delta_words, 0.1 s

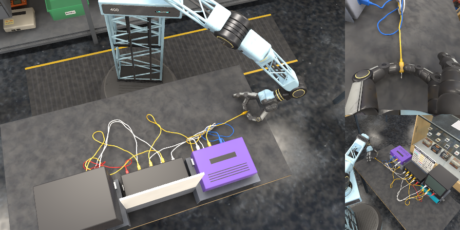R 463 1359 636, -70 70 -17, -39 -17 91, 6, tips 0 -18 158, 30 98 175, 0 12 161, -30 103 172. Base. Camera 1374, 5 91 41, 100 -6 0

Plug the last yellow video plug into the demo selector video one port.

R down 3 away 1 tipnear 1 open 3t500498500i500500500m500501500r500498501
